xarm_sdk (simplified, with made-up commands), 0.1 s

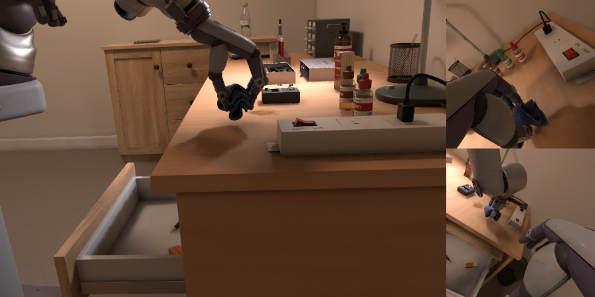R 486 177 946, 8 11 -99, 62 77 14, 106, tips 16 -12 136, 28 115 137, 5 116 138, -18 116 134. L 565 502 795, 1 1 -100, -39 -92 -2, 19, tips 16 -34 137, 24 -70 138, 5 -69 138, -13 -69 134. Camera 1140 126 942, -81 48 -32, 52 85 -5
right.set_servo_cartesian([486.4, 177.1, 945.5, 172.2, -0.3, 141.4])
right.set_gripper_position(850)
right.move_thumb(16.4, -12.2, 135.7)
right.move_index(28.4, 114.7, 137.3)
right.move_middle(5.5, 115.8, 137.9)
right.move_ring(-17.6, 115.8, 133.9)
left.set_servo_cartesian([565.2, 502.1, 794.8, -178.9, -0.4, -22.8])
left.set_gripper_position(153)
left.move_thumb(16.3, -33.9, 136.9)
left.move_index(24.1, -70.0, 138.0)
left.move_middle(5.5, -68.7, 137.7)
left.move_ring(-13.4, -69.3, 133.7)

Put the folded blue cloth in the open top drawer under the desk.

right.set_servo_cartesian([486.6, 177.1, 945.5, 172.2, -0.3, 141.4])
left.set_servo_cartesian([565.2, 502.1, 810.8, -178.9, -0.3, -22.8])
left.set_gripper_position(141)
left.move_thumb(16.3, -35.1, 136.7)
left.move_index(24.0, -68.2, 138.0)
left.move_middle(5.5, -68.2, 137.5)
left.move_ring(-13.4, -69.4, 133.6)
